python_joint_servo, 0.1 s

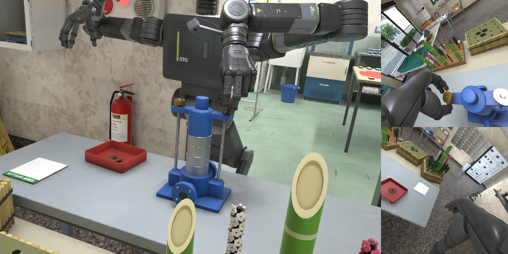R joints 113 96 -70 140 -86 91 -136, 291 -339 323, 0 0 -100, 100 0 0, 96, tips 15 -12 123, 21 106 124, 4 106 125, -13 107 122, -28 104 102. L joints 127 61 -115 121 70 -88 93, 455 308 259, 0 -1 -100, -81 -58 0, 31, tips 15 -23 124, 24 -70 125, 6 -70 125, -10 -40 66, -21 -39 59. Torso joints 276. Base. Camera 1184 612 455, -83 -45 -31, -50 86 7
right.servo_j([1.977, 1.683, -1.217, 2.449, -1.503, 1.586, -2.370])
right.gripper.move(0.096)
right.move_thumb(0.015, -0.012, 0.123)
right.move_index(0.021, 0.106, 0.124)
right.move_middle(0.004, 0.106, 0.125)
right.move_ring(-0.013, 0.107, 0.122)
right.move_little(-0.028, 0.104, 0.102)
left.servo_j([2.218, 1.061, -2.006, 2.105, 1.214, -1.530, 1.627])
left.gripper.move(0.031)
left.move_thumb(0.015, -0.023, 0.124)
left.move_index(0.024, -0.070, 0.125)
left.move_middle(0.006, -0.070, 0.125)
left.move_ring(-0.010, -0.040, 0.066)
left.move_little(-0.021, -0.039, 0.059)
torso.move(0.276)
base.move(0.000, 0.000, 0.000)

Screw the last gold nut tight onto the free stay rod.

right.servo_j([1.979, 1.682, -1.215, 2.447, -1.500, 1.588, -2.370])
left.servo_j([2.193, 0.864, -2.028, 1.966, 1.361, -1.786, 2.123])
left.move_index(0.023, -0.070, 0.125)
left.move_middle(0.006, -0.070, 0.126)
left.move_little(-0.021, -0.039, 0.060)
